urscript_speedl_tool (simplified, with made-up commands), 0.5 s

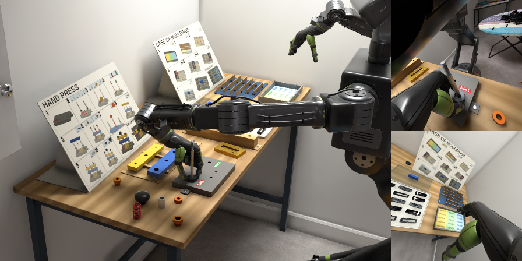R 438 597 1943, 0 100 0, -69 0 73, 96, tips 15 -12 123, 21 106 124, 4 106 125, -13 107 122, -28 104 102. L 3 793 1332, 15 93 -35, -93 1 -37, 12, tips 16 -28 124, 15 -65 125, 7 -45 63, -10 -43 56, -22 -42 51. Base. Camera 828, 1 43 90, 100 -2 0

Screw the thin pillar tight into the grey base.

right: speedl(in_tool([0.000, 0.000, 0.000, 0.00, 0.00, 0.00]), a=5)
right: rq_move(0)
right: set_thumb([0.000, 0.000, 0.000])
right: set_index([0.000, 0.000, 0.000])
right: set_middle([0.000, 0.000, 0.000])
right: set_ring([0.000, 0.000, 0.000])
right: set_little([0.000, 0.000, 0.000])
left: speedl(in_tool([0.003, -0.008, 0.002, -0.71, 0.02, 1.69]), a=5)
left: rq_move(255)
left: set_thumb([0.000, 0.000, 0.000])
left: set_index([0.000, 0.000, 0.000])
left: set_middle([0.000, 0.000, 0.000])
left: set_ring([0.000, 0.000, 0.000])
left: set_little([0.000, 0.000, 0.000])
set_base([0.000, 0.000, 0.000])
